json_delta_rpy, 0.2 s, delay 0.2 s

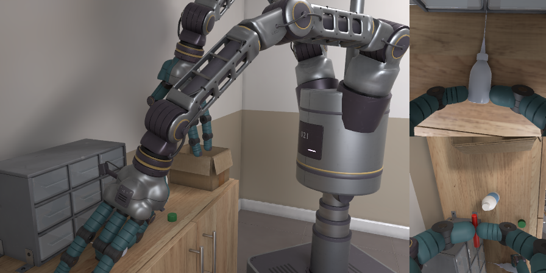R 783 72 249, 20 -27 -94, -59 73 -34, 1, tips 0 -19 209, 37 133 228, 0 10 210, -37 141 225. L 985 340 9, 34 -18 -92, -66 -75 -10, 31, tips 0 33 207, 37 -142 223, 0 -27 210, -37 -146 220. Camera 1031 1056 442, -35 -91 -21, -94 35 0

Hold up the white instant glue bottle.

{"right": {"position": {"x": -3.2, "y": -3.1, "z": 5.1}, "rotation": {"roll": -3.5, "pitch": 0.8, "yaw": 5.3}}, "left": {"position": {"x": -13.4, "y": 3.5, "z": 28.5}, "rotation": {"roll": -0.9, "pitch": -1.5, "yaw": -1.0}, "grip": 0.08, "index": {"index_x": 0.0, "index_y": 1.1, "index_z": 0.9}, "ring": {"ring_x": 0.0, "ring_y": 2.1, "ring_z": 0.0}}}
